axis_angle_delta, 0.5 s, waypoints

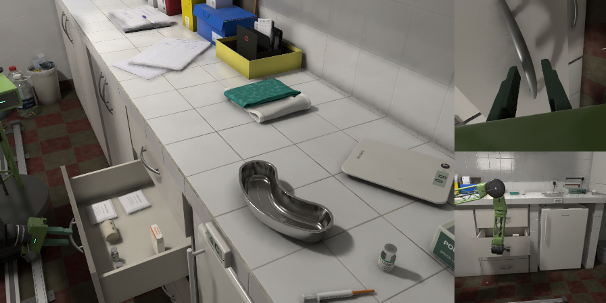R 759 120 71, 21 86 -47, -12 -45 -88, 34. Base. Camera 1845 -116 1059, -63 54 -55, 66 75 -1

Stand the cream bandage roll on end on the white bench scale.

position: 0.1 -1.4 7.0; rotation: -0.73 0.63 0.27 17.0
base: 0.0 0.0 0.0
